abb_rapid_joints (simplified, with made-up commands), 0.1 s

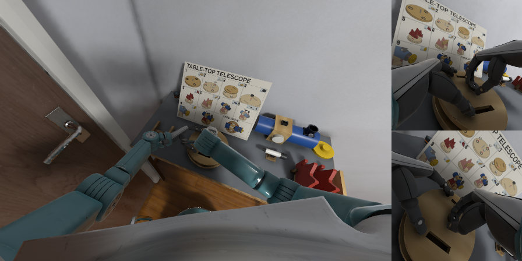R joints 21 10 -46 100 -18 -92 71, 443 -110 63, 0 -1 -100, 88 -47 0, 24, tips 16 27 124, 24 65 125, 6 66 125. L joints 34 2 -34 43 103 -50 -35, 465 -65 57, -38 -81 -45, -88 46 -8, 96, tips 17 9 123, 24 -106 124, 7 -106 125. Torso joints 333. Base. Camera 128 -9 654, 55 -7 -83, -13 -99 0
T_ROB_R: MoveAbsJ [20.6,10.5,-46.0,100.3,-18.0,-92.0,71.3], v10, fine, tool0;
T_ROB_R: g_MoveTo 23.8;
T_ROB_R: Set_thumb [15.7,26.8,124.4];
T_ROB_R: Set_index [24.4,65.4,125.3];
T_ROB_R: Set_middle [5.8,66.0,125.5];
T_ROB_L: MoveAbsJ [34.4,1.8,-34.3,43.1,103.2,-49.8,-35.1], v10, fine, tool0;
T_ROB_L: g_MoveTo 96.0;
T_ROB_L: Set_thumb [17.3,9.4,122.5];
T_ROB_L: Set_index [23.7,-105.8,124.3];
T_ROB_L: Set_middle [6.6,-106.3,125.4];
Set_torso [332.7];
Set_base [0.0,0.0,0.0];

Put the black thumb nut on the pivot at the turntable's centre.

T_ROB_R: MoveAbsJ [20.5,10.4,-45.9,100.0,-17.9,-91.8,71.4], v20, fine, tool0;
T_ROB_R: g_MoveTo 9.3;
T_ROB_R: Set_thumb [16.2,32.3,123.4];
T_ROB_R: Set_index [23.9,62.4,124.8];
T_ROB_R: Set_middle [5.8,63.0,125.0];
T_ROB_L: MoveAbsJ [34.6,1.6,-34.3,42.1,103.0,-49.7,-35.4], v40, fine, tool0;
T_ROB_L: Set_thumb [12.7,7.2,122.5];
T_ROB_L: Set_index [23.8,-105.9,124.4];
T_ROB_L: Set_middle [3.4,-108.0,124.9];
Set_base [0.0,0.1,0.0];
